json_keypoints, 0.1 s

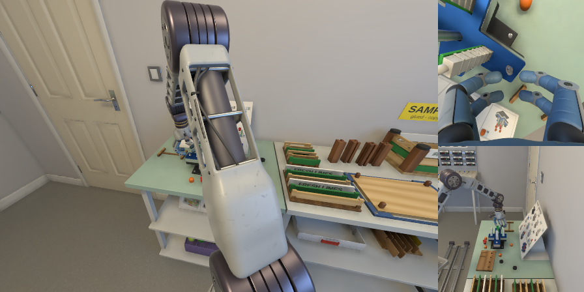R 822 -313 79, -1 -11 -99, 49 86 -10, 25, tips 18 -21 131, 18 21 131, -18 20 131, -18 -20 131. Base. Head -52 31. Camera 295 119 511, 52 -68 -51, -79 -61 0
{"arm": {"points": [823.3, -300.0, 198.4, 810.6, -332.3, 81.3, 833.0, -293.1, 76.8], "thumb": [18.1, -20.7, 131.0], "index": [18.4, 20.7, 130.9], "middle": [-18.4, 20.3, 130.9], "ring": [-18.4, -20.4, 130.8]}, "base": [0.0, 0.0, 0.000], "head": [-0.915, 0.541]}

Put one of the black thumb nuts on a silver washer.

{"arm": {"points": [818.4, -308.5, 206.0, 808.5, -331.8, 87.2, 826.1, -299.3, 85.1], "thumb": [18.1, -17.0, 131.0], "index": [18.4, 15.6, 130.9], "middle": [-18.4, 15.2, 130.9], "ring": [-18.4, -15.3, 130.8]}}
